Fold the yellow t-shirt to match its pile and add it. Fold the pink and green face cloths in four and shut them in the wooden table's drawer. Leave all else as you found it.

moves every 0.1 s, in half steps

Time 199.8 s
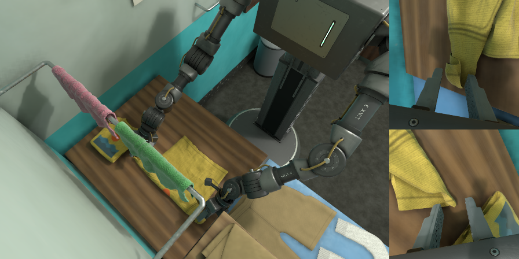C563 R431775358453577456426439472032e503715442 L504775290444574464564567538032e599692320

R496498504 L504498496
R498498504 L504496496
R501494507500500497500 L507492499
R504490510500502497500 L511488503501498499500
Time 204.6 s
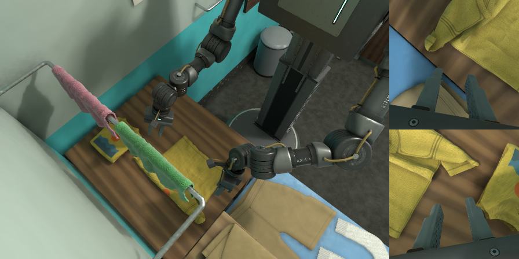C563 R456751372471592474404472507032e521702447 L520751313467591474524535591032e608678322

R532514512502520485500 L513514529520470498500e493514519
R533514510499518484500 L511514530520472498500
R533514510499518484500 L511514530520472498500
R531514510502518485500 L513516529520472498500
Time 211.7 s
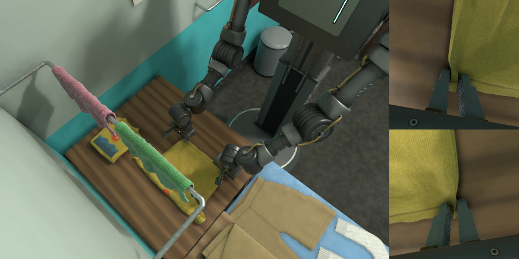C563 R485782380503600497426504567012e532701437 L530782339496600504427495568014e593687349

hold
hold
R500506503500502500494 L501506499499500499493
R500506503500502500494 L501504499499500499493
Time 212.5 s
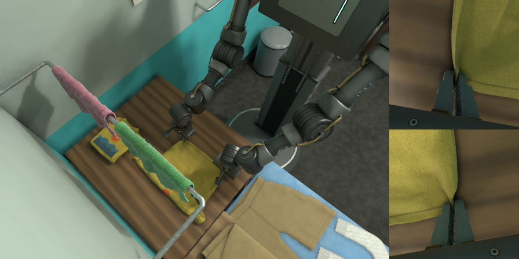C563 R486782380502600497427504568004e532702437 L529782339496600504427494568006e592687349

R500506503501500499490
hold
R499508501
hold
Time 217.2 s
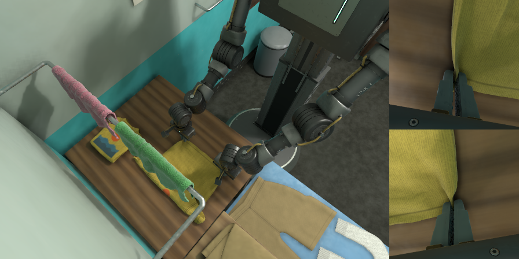C563 R486782381503600497427504568003e532702437 L529782339496600503427495568005e592687349

R506488516497500508500 L511486512493500501500
R512478519495500510500 L513478518493500504495
R513472521495500507500 L512472519491498505500
R512472519495500507500 L515470519491498505500
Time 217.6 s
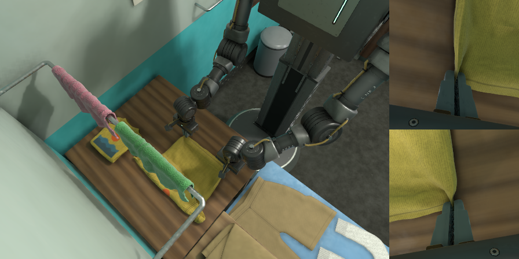C563 R488777384497600493426502568003e538706445 L532777342493600497427497568003e602693350

R509472519495500510500 L512470519491500505500
R509472519495502510500 L510472518493500504500
R510470518495500507500 L509470519493500504500
R512466519494500508500 L510466520493500507500
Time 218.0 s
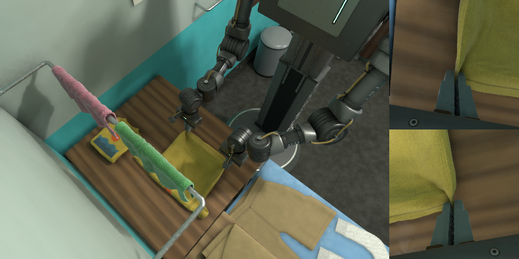C563 R490770388490599490427500568003e541708453 L534770346489599492427498568003e610698352

R513464521491500508500 L513464521492500510500
R514462525491500508500 L514464522492500510500
R514460525491500508500 L513460526492500510500
R513460526491500508500 L513458526492500510500
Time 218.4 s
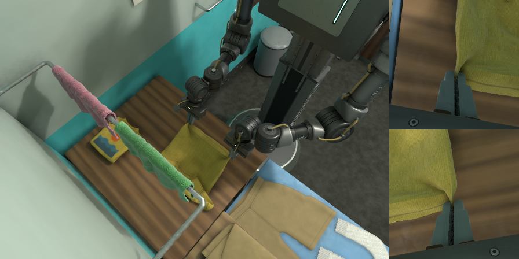C563 R493762393484597483427500568003e544710464 L537761351482597486427496568003e618702356

R513458526491500508500 L513458526492500510500
R513456526491500508500 L513456526492500510500
R513454523491500508500 L511454525492500510500
R510454520491500508500 L510456520492500510500
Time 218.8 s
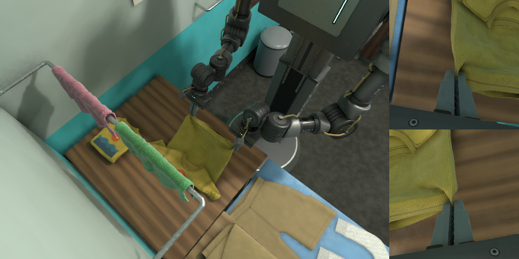C563 R496752398478595477427500568003e544711476 L540752357474595481427494568003e624706361

R508456517491500508500 L508456517492500510500
R504458513491500508500 L505458512494500511500
R501458507491500508500 L500456506494500511500
R497460500491500508500 L497460500494500508500
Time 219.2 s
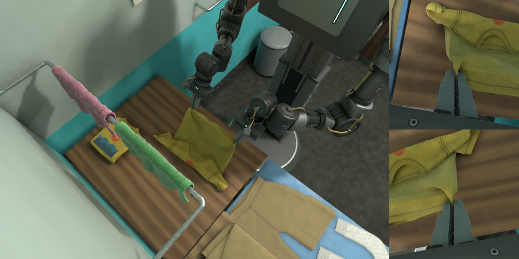C563 R496743401472591470427500568003e538709486 L540743359467591476428492569003e628707364

R495460494493500507500 L493460495494500508500
R489460488493500507500 L489460488494500508500e488500508
R484460482493500507500 L484460482494500508500e481498506
R479460476493500507500 L479460476493500507500e479496500
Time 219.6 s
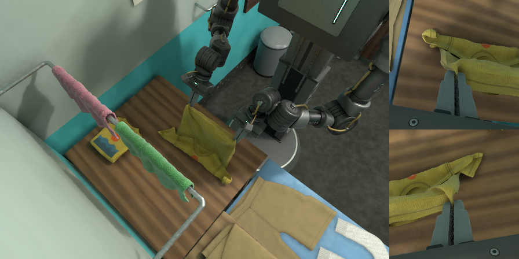C563 R494734398468588465427500568003e528707488 L538734356462588473429491569003e626707365

R475460472494498505500 L475462472494500505500e479494492
R471460467494500505500 L469460469495500507500e477492486
R469462463493500507500 L466462466494500508500e473488479
R461462460494500508500 L463462458494500508500e470486470
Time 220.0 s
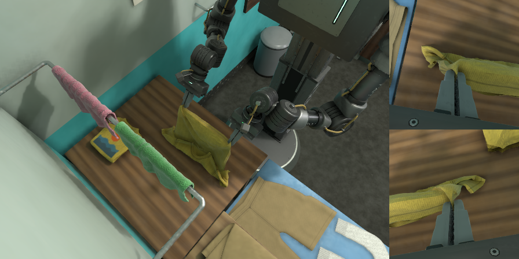C563 R487726391464585461427500568003e523706482 L531726349457585469429490570003e621705363

R457462455493500507500 L459462454494500508500e469482466
R454462452493500507500 L456462451494500508500e467476460
R459464451493500507500 L459464451494500508500e468474453
R472476469 L475478469e482482471
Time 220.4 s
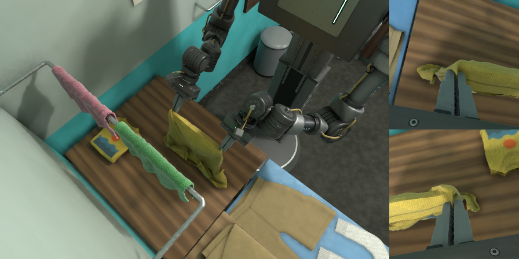C563 R478718381460581457427500568003e522707471 L522718339453581466429489570003e614701355

L491492490
hold
hold
hold
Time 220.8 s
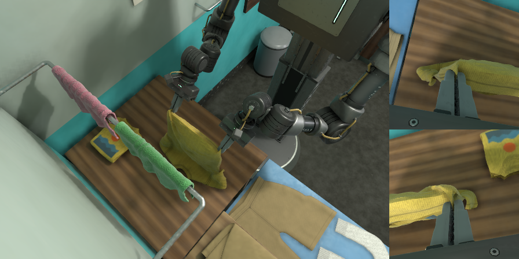C563 R478718381460581457427500568003e521706469 L522718339453581465430489570003e613700354

hold
R500502497 L500502497
R500502497 L501502499
hold
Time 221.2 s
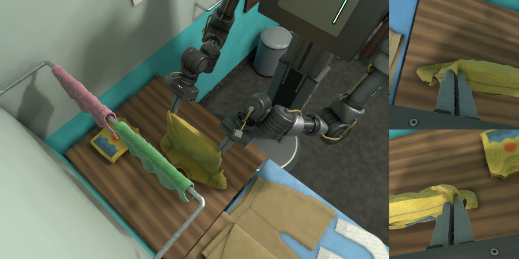C563 R478718380460581457427500568003e522706469 L522718339453581466430489570003e613700353

hold
hold
hold
hold
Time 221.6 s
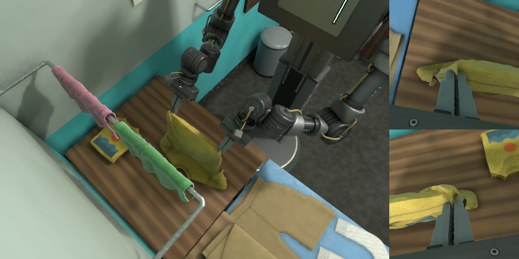C563 R478718380460581457427500568003e522706469 L522718339453581466430489570003e613700353

hold
hold
hold
hold
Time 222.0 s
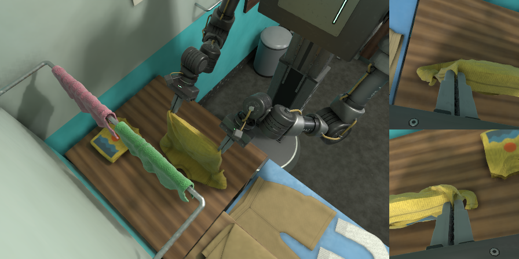C563 R478718380460581457427500568003e522706469 L522718339453581466430489570003e613700353

hold
hold
R512518513503500497500 L512518513503500497500
R524536527506500495500 L524538527506500495500
R531544534507500493500 L531546534506500492500
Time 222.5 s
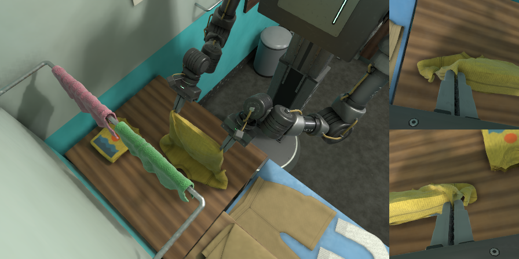C563 R481723384462583459427500568003e524707472 L525723342455583468429489570003e616701355

R531542534507500493500 L532544533506500492500
R531544534507500493500 L531544534506500492500
R531546534507500493500 L529546533506500492500
R529546533507500493500 L529546533506500492500
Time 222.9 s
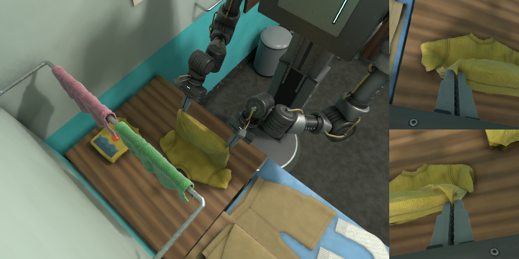C563 R488733391467587464427500568003e530708478 L531733349460587471429490569003e621704357

R529544533507500493500 L531546534506500492500
R529544533509500492500 L531544534507500493500
R531544534509500492500 L531544531509500492500
R531546534509500492500 L531546534508500490500
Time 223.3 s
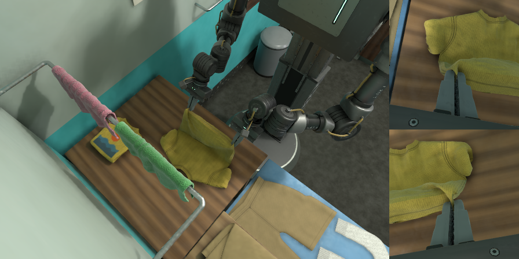C563 R494742398472591469427500568003e537709483 L538743357466591476428491569003e626706359

R531548534510500493500 L531546534506500489500
R532548536510500491500 L532548536508500488500
R533548537510500491500 L533550537511500488500
R535548536510500491500 L533548537509500489500
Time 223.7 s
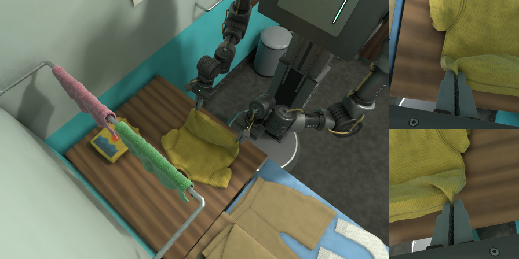C563 R501753406478594476427500568003e546710486 L545753364474595482427493568003e630707363

R531548537512500492500 L533548537509500489500
R532546536510500491500 L532546536508500488500
R531544534510500491500 L531544534508500488500e505504512
R529542533510500491500 L529540533509500489500e502504511
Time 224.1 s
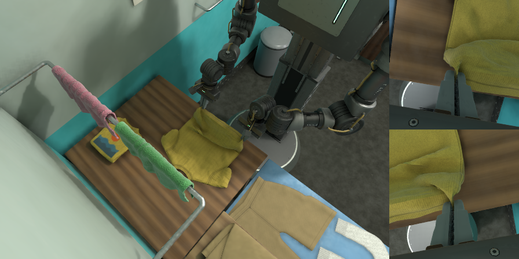C563 R508763413484597483427500568003e553709488 L552763372482597487427495568003e632708366

R528538531510500491500 L528536531509502489500e505504517
R527534530509500492500 L527534530508500490500e508504515
R525532528507500493500 L527532530505500493500e510502505
R524530527506500495500 L526530525503500495500
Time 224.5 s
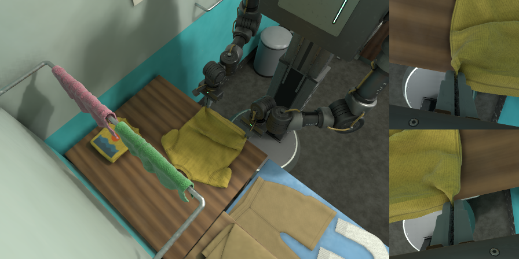C563 R514770419490599489426500568003e559709489 L557770378488599492427497568003e634709368

R524528527506500495500 L524530527505500493500
R524526527506500495500 L523528525505500493500
R523526525506500495500 L523526525505500493500
R520524525506500495500 L523524522505500493500
